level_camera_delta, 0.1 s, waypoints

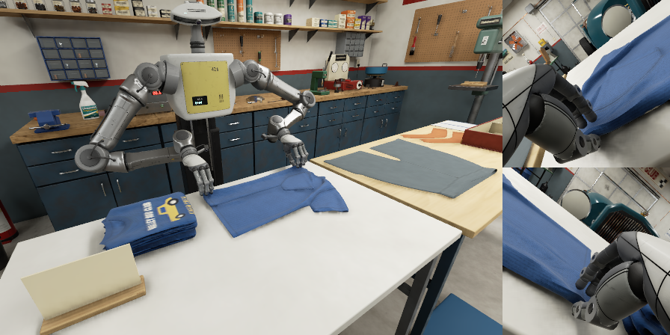R -175 424 755, 20 92 -35, 47 -40 -79, 16, tips 16 34 135, 25 67 135, 6 67 136, -11 68 131. L 192 424 972, 21 92 -34, -46 40 79, 16, tips 16 -34 134, 25 -67 135, 7 -67 135, -11 -67 131. Base. Camera 450, -1 41 91, 100 3 0

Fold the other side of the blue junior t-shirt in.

R498499503500500500509t499496500i500504500m500504500r500505500 L498498503500500500510t499505500i500496500m500496500r500495500 B500500500
